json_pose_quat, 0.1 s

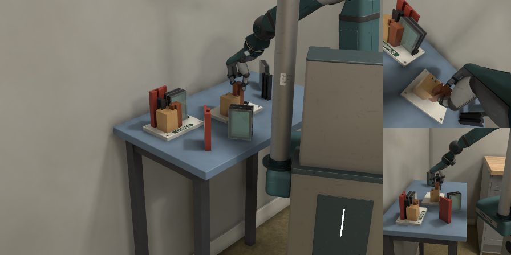R 310 352 106, 1 -8 -100, 54 84 -6, 9, tips 15 29 124, 16 63 125, 6 44 63. Base. Camera -1336 50 781, 86 24 -44, 26 -96 -2
{"arm": {"position": [0.310, 0.352, 0.106], "rotation": [0.015, 0.281, 0.959, -0.037], "gripper": 0.009, "thumb": [0.015, 0.029, 0.124], "index": [0.016, 0.063, 0.125], "middle": [0.006, 0.044, 0.063]}, "base": [0.000, 0.000, 0.000]}

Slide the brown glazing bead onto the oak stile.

{"arm": {"position": [0.310, 0.352, 0.088], "rotation": [0.017, 0.282, 0.959, -0.039], "gripper": 0.000, "thumb": [0.018, 0.042, 0.121], "index": [0.018, 0.049, 0.120], "middle": [0.006, 0.045, 0.063]}}
